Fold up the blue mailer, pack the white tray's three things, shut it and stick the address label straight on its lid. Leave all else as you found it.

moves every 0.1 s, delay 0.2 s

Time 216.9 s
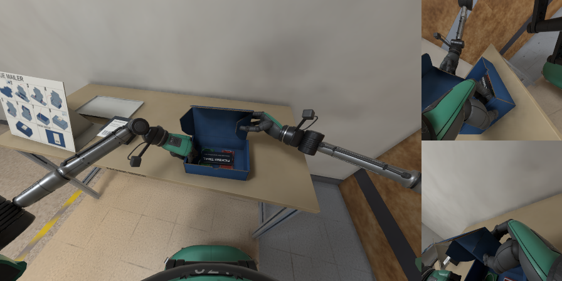C548 R530588349403521509508496600022t515527624i523564625m506564624r491540563l479540557e618559252 L478618328514597519402511516003t514465623i523448625m502447625r489457556l478458551e395576263 E500542

Rt501510498i499495499m500496499r500501499l500500499 Li494523488m501514492
Rt501510498i499494499m500495499
Rt501510498i499493499m500494499r500500499
Rt501510497i499493498m500494498 Lm504516490
Rt501511497i499492498m499493498r500500499l500501499
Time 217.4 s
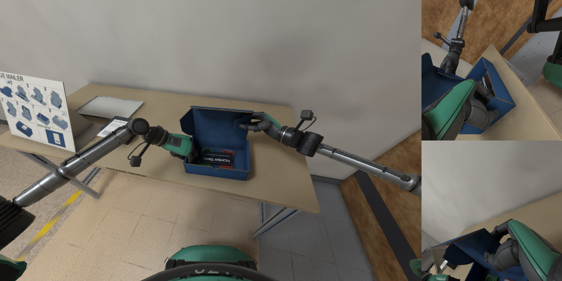C548 R530588349403521511511497599011t515534623i523559624m506559624r490541562l479540556e618560252 L478618328514597519402511516003t514466624i524448625m501447625r489457556l478458551e395576263 E500542

Rt501511497i499493498m499493498
Rt501511497i499493498m499493498r500501498l500501498 Lt504465483m501513493
Rt501513495i499492497m500492497
Rt501515494i499491497m500491496r500501498 Lm498511495
R500501501500500500500t501516494i499490497m500491496 Lm497509496
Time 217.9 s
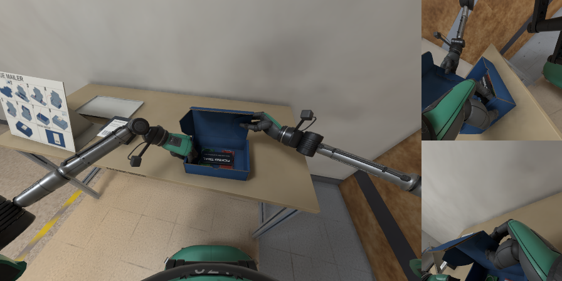C548 R530588349403521511511497599003t515537623i523555624m506556624r490542560l478541554e618560252 L478618329514597520402511516003t515466624i524448625m509447625r489457556l478458551e395576263 E500542

Rt501518493m499490495
Rt502520492i498489496m499489495r499500499l500500499 Li494524487m499512493
Rt502519493r499500498l500501498 Lm498511494
R500501500500501500500t501516495i498491497m500492497r500501498
R501501499t500510497i499495498m500495498
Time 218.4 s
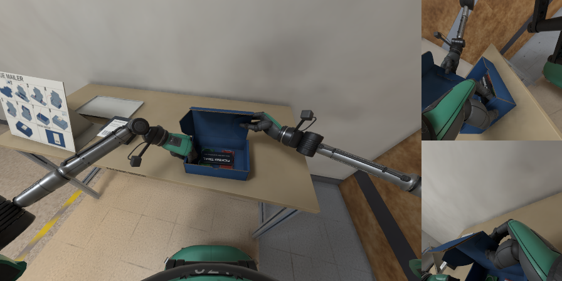C548 R530588349403521511511497599003t515537623i524554625m506555624r490542558l478541553e618560252 L478618329514597520402511516003t515465624i523448626m508447625r489457556l478458551e395576263 E500542

R501501499500502500500t500503499i500498499m500498499r500500501l500499501
R501501499t500501499i500499499m499499499
R502501498500502501500t500500499i499500500m499500499
R503500498i500499500
R503501499500502500500t500501499i500500499m500500499
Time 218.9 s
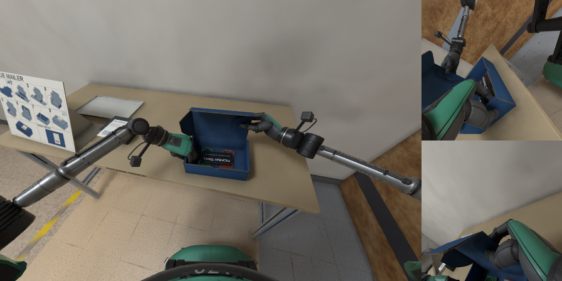C548 R531588348403521513513496599005t515535623i524555625m506556625r490542558l478541552e619562250 L478618328514597520402511516003t514465623i523447626m508447625r489457556l478458551e395576263 E500542

R503500499t500499499i500502499m500502499
R502500499500501500500t500494500i500510499m501509499r500500502l501499502 Lt505466483i495523488
R501500498t500495501i500508500m501507500l501499504
R500501498t500491501i499511500m501510501r500497504
Rt500491501i499506501m500505501r500498504l501499504
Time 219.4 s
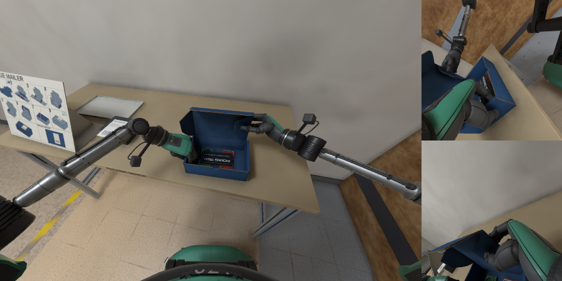C548 R532588347404521516515496599019t515529623i524563624m506563624r490542559l478540554e619562247 L478618328514597520402511516003t514465623i523448626m508447625r489457556l478458551e395576263 E500542

R499501499t500490501i500505501m500505501r500499504
R500500499t500492500m500503500r500501503
R500500498t500493500i500503500m500504500r500500502l500500502
Rt501495499m500503500r500500502l500500501
R499501499t501495499i500504499m500504500
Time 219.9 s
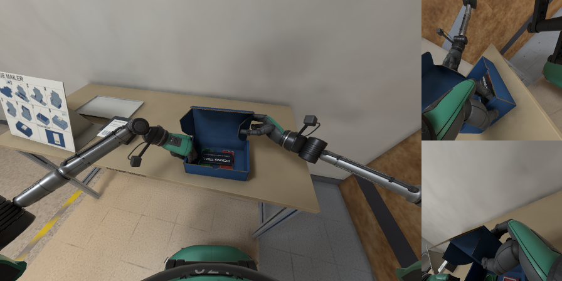C548 R532588346404521516515496599041t515516624i524572626m507572625r490541564l479539559e619563246 L478618329514597520402511516003t515465623i524448626m508447625r489457556l478458551e395576263 E500542

R499501499t501495499i500505500m500505500
R500501498
R500500498t500495500i500505500m500505500
Rt500497501
R500501499i500505500m500505500
